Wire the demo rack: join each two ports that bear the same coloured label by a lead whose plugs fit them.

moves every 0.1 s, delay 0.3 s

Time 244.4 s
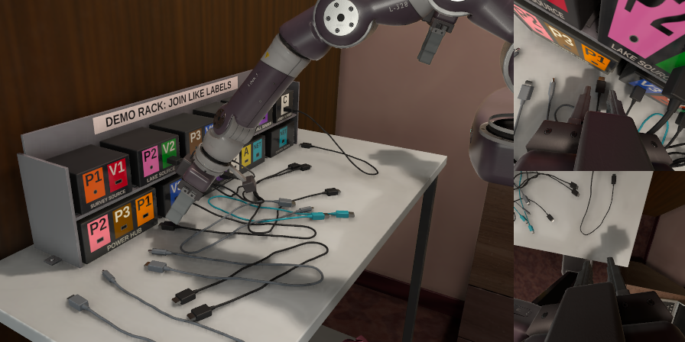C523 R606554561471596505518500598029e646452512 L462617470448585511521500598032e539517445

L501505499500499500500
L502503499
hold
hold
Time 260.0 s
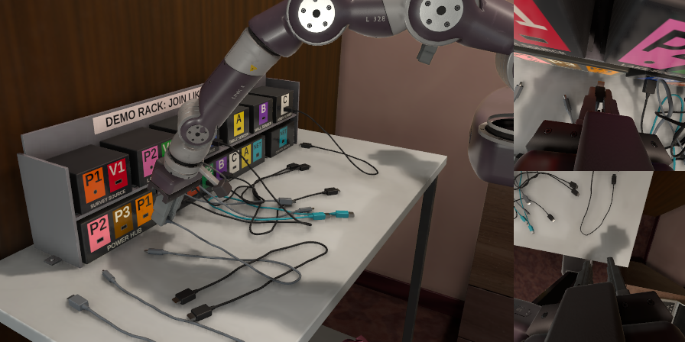C523 R606554560471596505518500598029e646452511 L458615463464591522553500585016e528515438

hold
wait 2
L495498500
L491498500
L491499500
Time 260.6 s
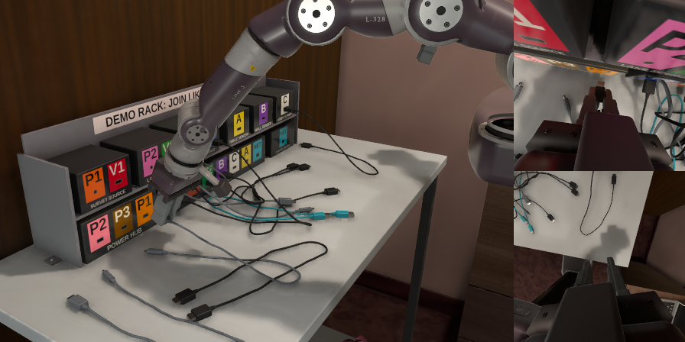C523 R606554561472596505518500598029e646452512 L458615463464591522553500585016e528515438

L494501501500500501500
L496502502
L496501503
L494499505
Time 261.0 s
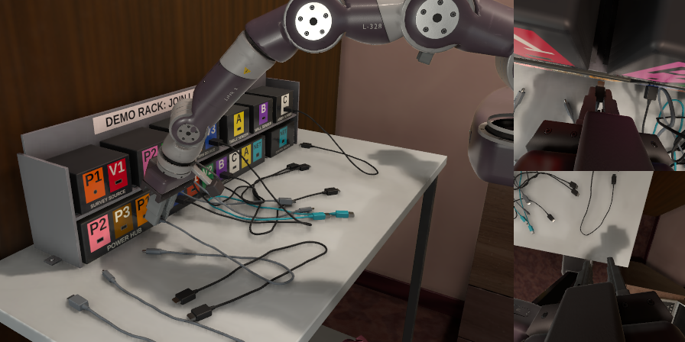C523 R606554561471596505518500598029e646452512 L455615463465591522553500585016e527518438

L490498507
L486498509501500502500
L483497511502500504500
L488498509
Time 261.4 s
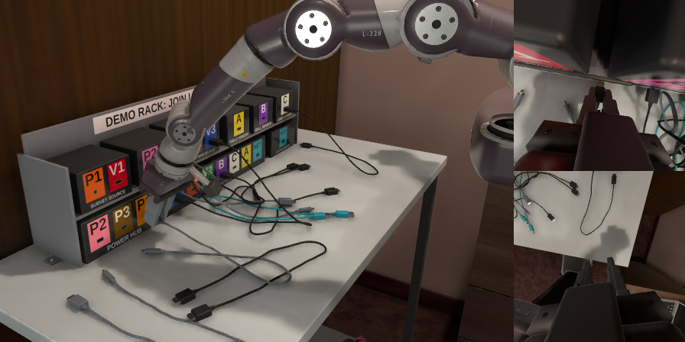C523 R607553560471596506518500598029e646452512 L454616464465591521552500585017e527521439

L492497506
L497498502501500502500
L502498499500500501500
L503498499
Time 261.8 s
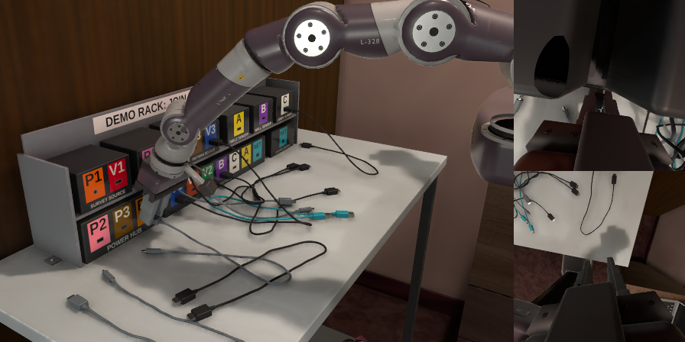C523 R607553560471596506518500598029e646452512 L451616465465591522552500585017e526524439

L503498499
hold
hold
hold
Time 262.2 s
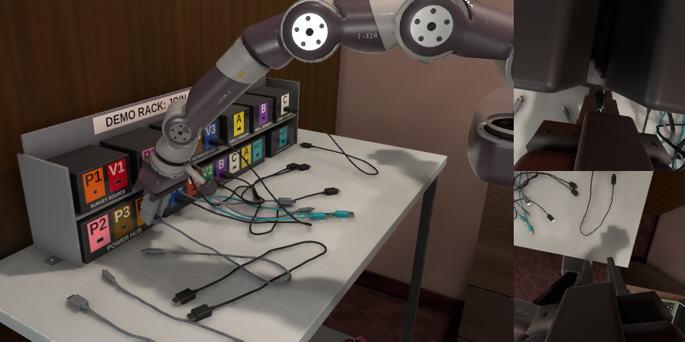C523 R606554561472596505518500598029e646452512 L451616465464591522552500585017e526522439

L501499500
L504500499
L509502496
L513505493
L513507493
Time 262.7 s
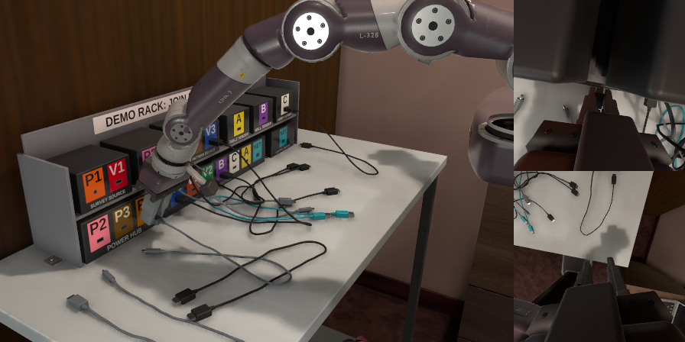C523 R606554561471596505518500598029e646452512 L452616465464591522552500585016e526521439

L511510494
L510511495
L508509496
L506506497
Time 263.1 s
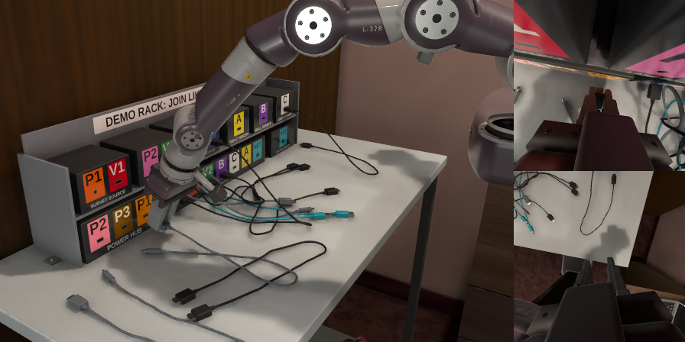C523 R606554561471596505518500598029e646452512 L456618463464590522552500585016e527519438

L504502498500500500510
L502500499500500500507
hold
hold
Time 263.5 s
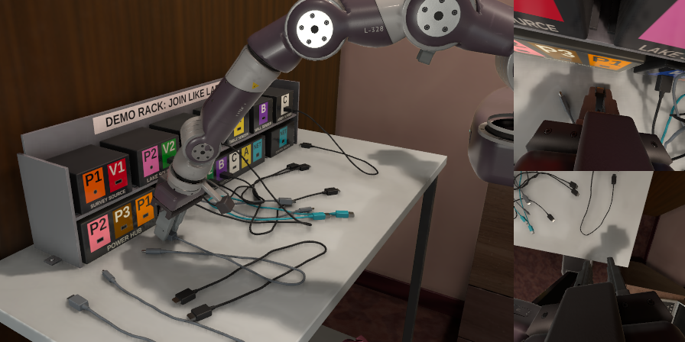C523 R606554561472596505518500598029e646452512 L459623461464591522553500585016e528521438

hold
hold
L504500498
L509500495
L510500494
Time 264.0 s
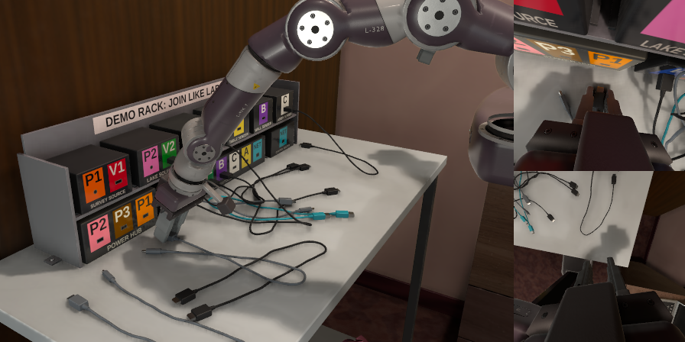C523 R606554561471596505518500598029e646452512 L460623461464591522553500585024e528521438

L507501496
hold
hold
L502501499500500499477
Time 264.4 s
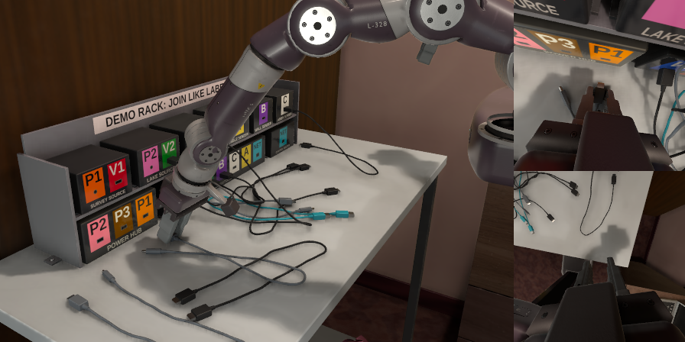C523 R606554561472596505518500598029e646452512 L462623460463590522553500585023e529519437

hold
L501501500500500500500
hold
hold
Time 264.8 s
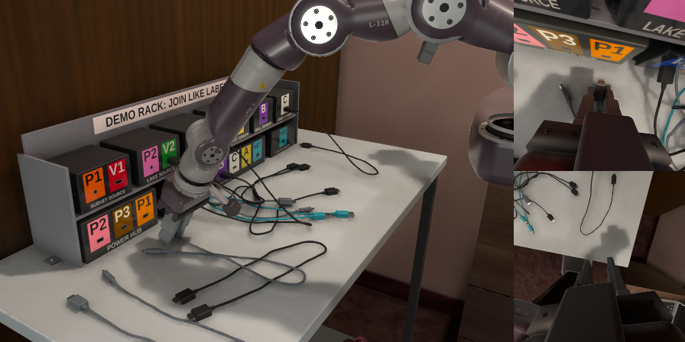C523 R606554561471596505518500598029e646452512 L462623460464590522553500585022e529519437

hold
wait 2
L500494501
L497487503
L493484505
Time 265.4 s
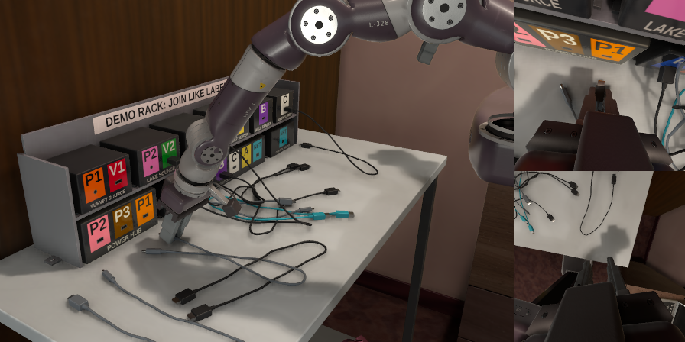C523 R606554561471596505518500598029e646452512 L462623459464591522552500585016e529519437

L493486506
L494488505
L496490504
L498495502
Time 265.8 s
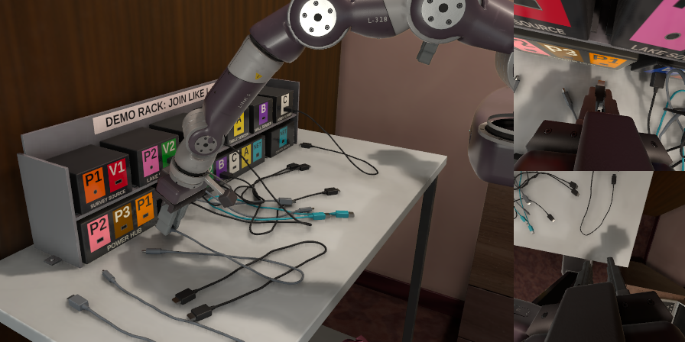C523 R606554561472596505518500598029e646452512 L460618461464591522553500585016e528516437

hold
hold
hold
hold
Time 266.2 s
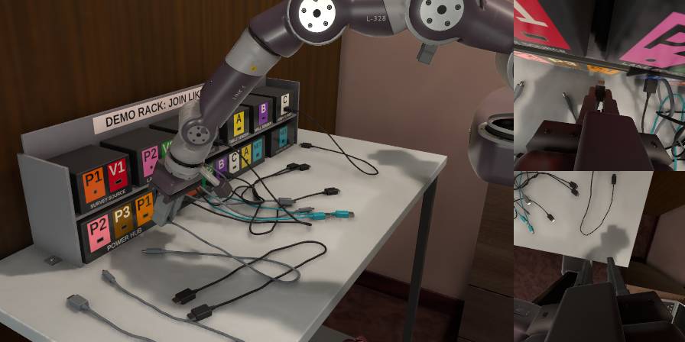C523 R606554561471596505518500598029e646452512 L458616463464591522553500585016e528515438

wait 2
L497497500
L493496501
L493498502
L494500502
L496501503
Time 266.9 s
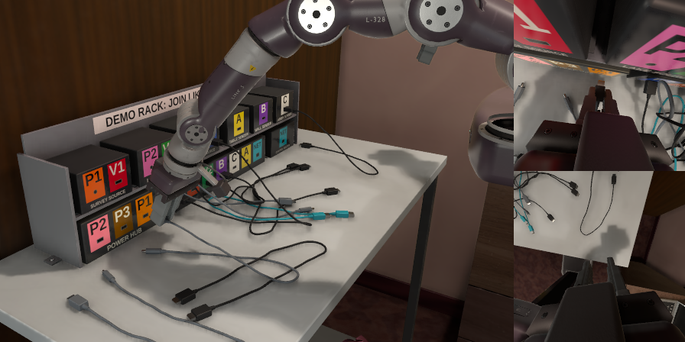C523 R606554561471596505518500598029e646452512 L457615463464591522553500585016e528516438

L495501503
L495500504
L493499504
L489499506501500501500
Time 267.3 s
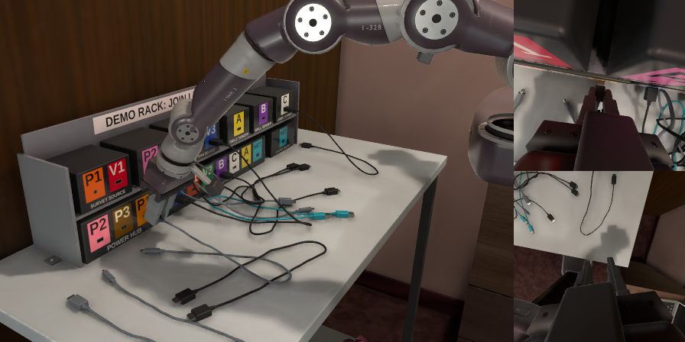C523 R606554561472596505518500598029e646452512 L454615464464591522552500585017e527518439

L488498508502500502500
L490498506501500503500
L492497505
L498498501501500502500
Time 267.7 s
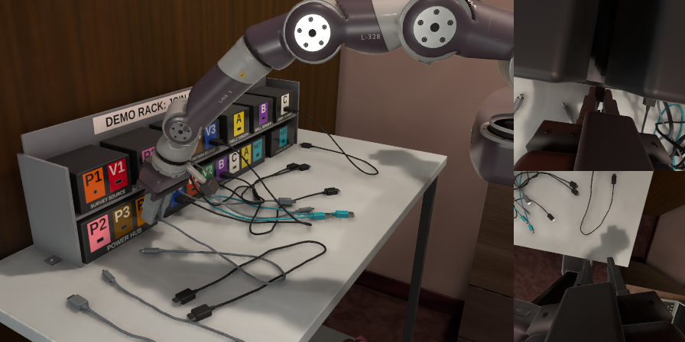C523 R606554560471596505518500598029e646452512 L452616465465591522553500585017e526522439

L504498497500500501500
L505498497
hold
hold
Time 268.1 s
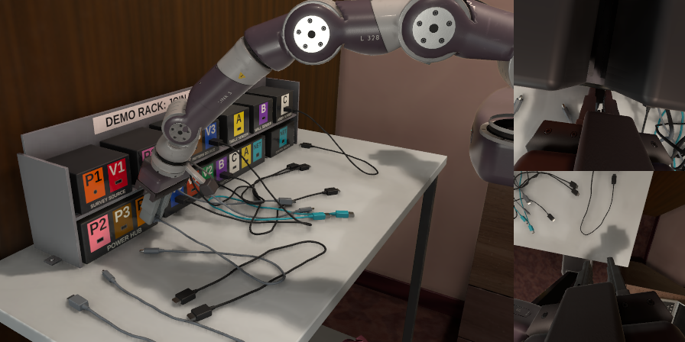C523 R606554561471596505518500598029e646452512 L452616465464591522553500585016e526522439

hold
L503498499
L501498500500500499513
hold
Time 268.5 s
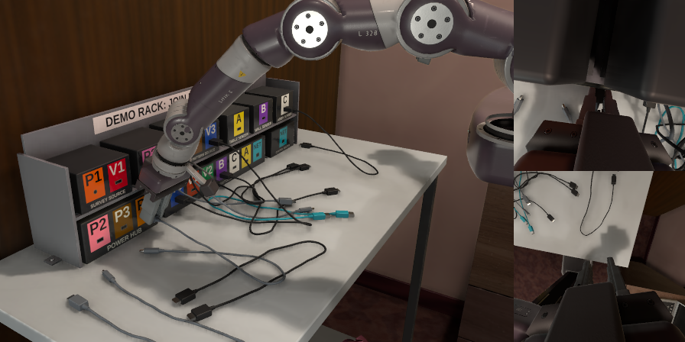C523 R606554561472596505518500598029e646452511 L452616465463590522553500585016e527521439

hold
hold
hold
hold
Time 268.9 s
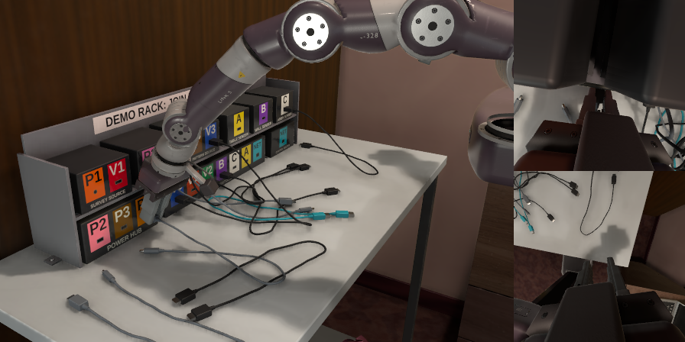C523 R606554561471596505518500598029e646452511 L452616465464591522553500585016e526522439

L502497499
L507491496
L513484492500499500500
L521481485501493501500
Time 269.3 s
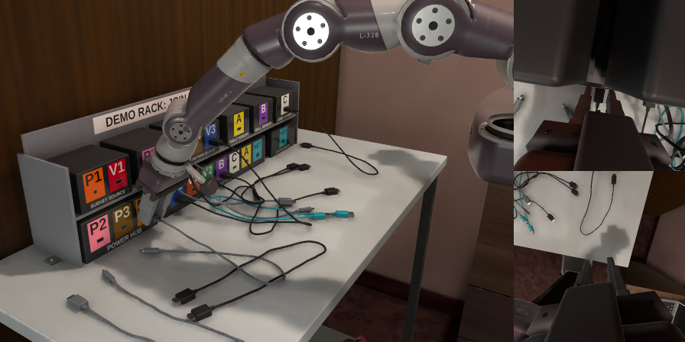C523 R606554561471596505518500598029e646452512 L452616465464591522553500585029e526521439

L527482479501485502503
L527487470501479503500
L523494464501474504500
L517499459501472505500
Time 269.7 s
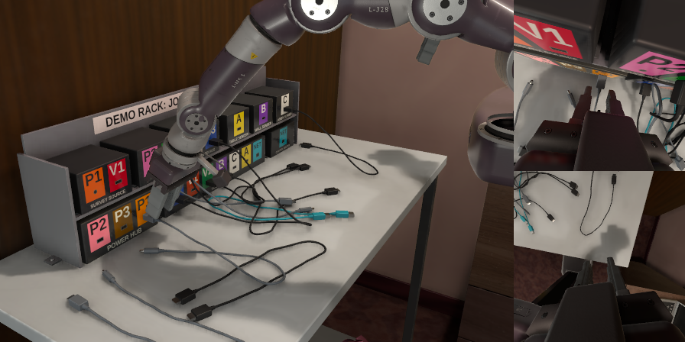C523 R606554561472596505518500598029e646452512 L458609461461590520546500589029e529511438

L514501457500472505500
L513502455499472504500
L513503455499472505500
L512506456499471505500
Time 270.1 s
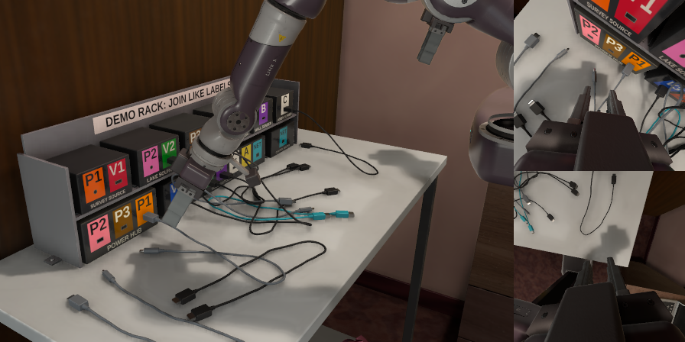C523 R606554561472596505518500598029e646452512 L467606446450586505509499600032e533499436

L512508457498471505500
L512512460497472505500
L510514465497473504500
L508512474497476503500
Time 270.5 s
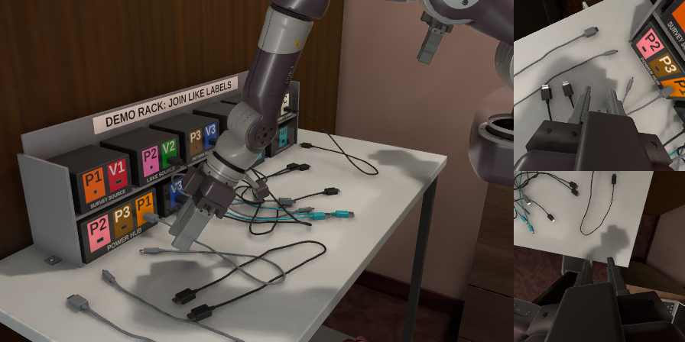C523 R606554561471596505518500598029e646452512 L472608427447583482467499594032e532497433

L506508483497482503500
L504504491498490502500
L502501497
L501500499500499500500
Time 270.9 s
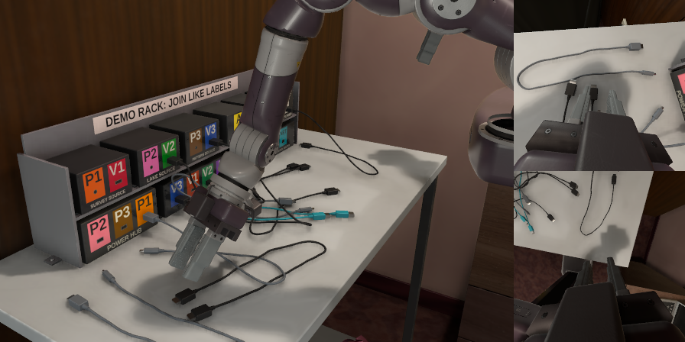C523 R606554561472596505518500598029e646452512 L476614413453579460435500576032e529503433

hold
hold
L501506499
L502512498
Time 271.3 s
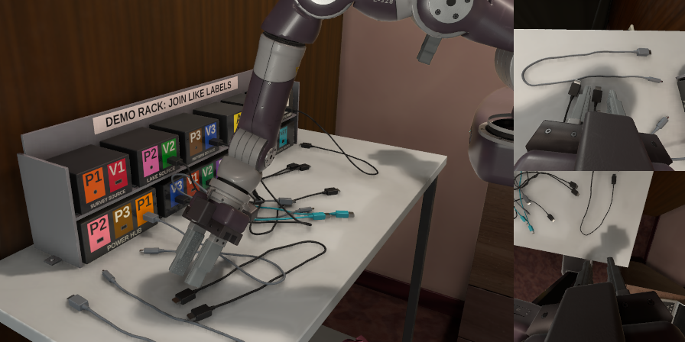C523 R606554561471596505518500598029e646452512 L476615412455578456430500572032e529506433

L501514498
L501513499
L501509500
L501505500
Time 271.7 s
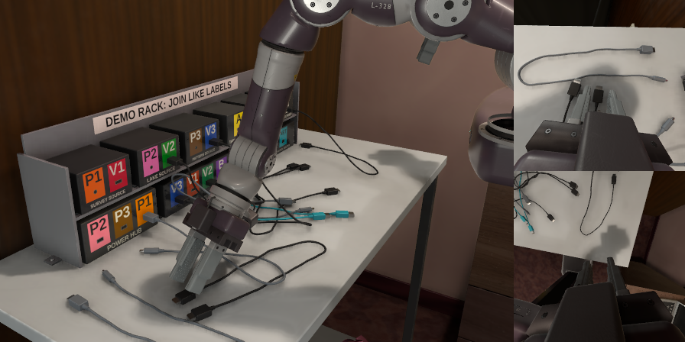C523 R606554561471596505518500598029e646452512 L476618411455578456430500572032e528508433

L501503500
hold
hold
hold
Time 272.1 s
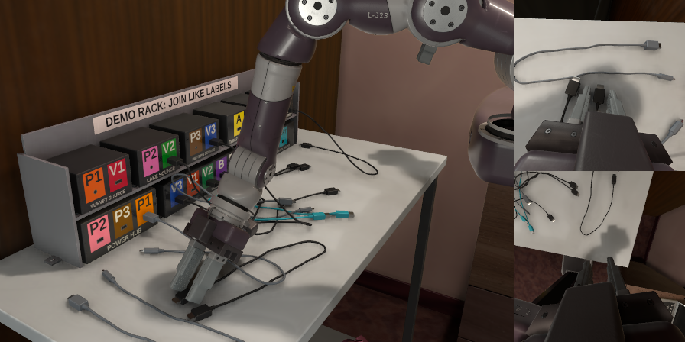C523 R606554561471596505518500598029e646452512 L476622411455578456430500572033e527512433

L501502499501500500467
hold
hold
hold
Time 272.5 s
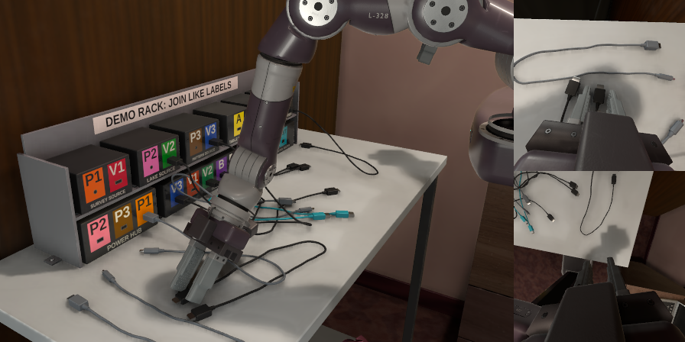C523 R606554561471596505518500598029e646452512 L476622411455577456430500572033e527513433

hold
L500502500
hold
hold
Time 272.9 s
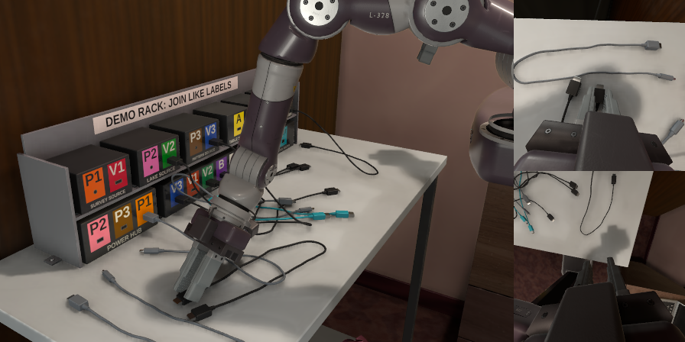C523 R606554561471596505518500598029e646452512 L477622411455578456430500572019e527513433

L503500508
L506498518
L511493535500506500500
L516487549500513500500
L518485555500518500500
L518485557500522500500
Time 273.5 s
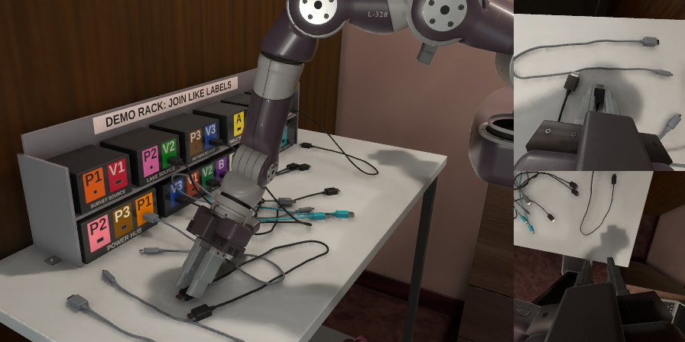C523 R606554560472596505518500598029e646452512 L477622414455578456430500572019e528512436

L518486557500524500500
L518487557500524500500
L517487557501524499500
L517486557501524499500
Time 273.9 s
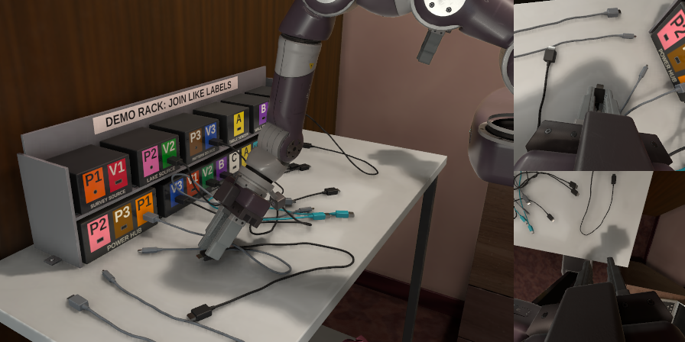C523 R606554561472596505518500598029e646452512 L484616439445577469451500587019e535505449

L515486558500525500500
L510489558500525500500
L495499554501524500500
L480510547501525500500
